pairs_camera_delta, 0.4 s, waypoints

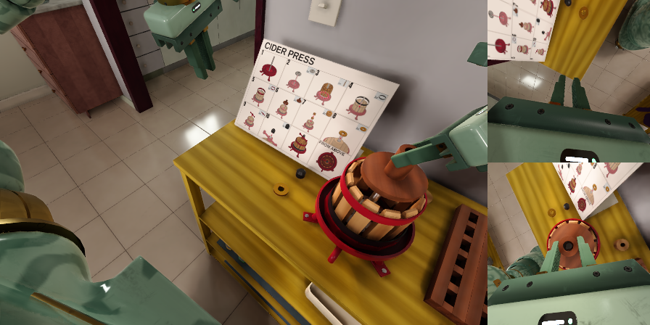R 269 -13 372, -27 25 93, 84 -41 35, 33. L -71 -174 419, 14 48 87, -52 78 -35, 15. Base. Camera 1331, 0 -66 -75

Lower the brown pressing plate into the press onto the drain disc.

R: position x=-1 y=+45 z=+50 grip=-10 | L: position x=+0 y=+0 z=+0 | base forward=+0 left=+0 turn_left=+0.0
